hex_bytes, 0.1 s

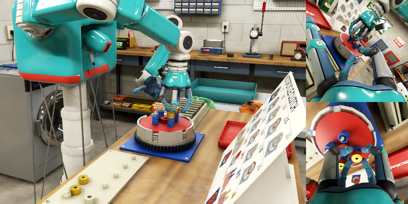R 78 281 900, -1 100 -1, 98 1 -20, 32, tips 0 -23 123, 23 0 123, 0 23 123, -22 0 123. L 28 263 1065, 26 -1 -96, 1 -100 1, 12, tips 0 13 123, 96 0 109, 0 -13 123, -93 0 111. Base. Camera 1242, 0 28 96, 100 -2 0

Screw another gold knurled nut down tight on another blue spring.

8008008007F97FB74FD16800800800800800800800800800800800800800800800800800800E71800800800800800800800800800800800800800800800
